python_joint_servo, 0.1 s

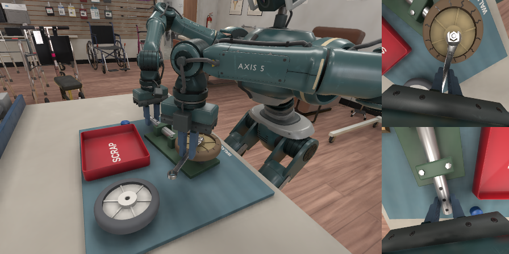R joints 114 22 -123 97 -69 65 -37, 460 -90 43, 0 0 -100, 98 20 0, 25. L joints 106 45 -102 100 102 -88 93, 469 207 107, -1 0 -100, -64 77 0, 12. Torso joints 265. Base. Camera 649 541 382, -42 -76 -48, -89 46 5
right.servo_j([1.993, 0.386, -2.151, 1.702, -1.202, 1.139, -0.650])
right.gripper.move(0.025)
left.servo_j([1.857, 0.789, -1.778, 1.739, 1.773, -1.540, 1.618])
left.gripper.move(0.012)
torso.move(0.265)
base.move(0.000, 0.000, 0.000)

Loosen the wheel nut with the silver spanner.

right.servo_j([1.994, 0.386, -2.153, 1.703, -1.200, 1.141, -0.645])
right.gripper.move(0.000)
left.servo_j([1.860, 0.802, -1.771, 1.696, 1.774, -1.558, 1.568])
left.gripper.move(0.000)
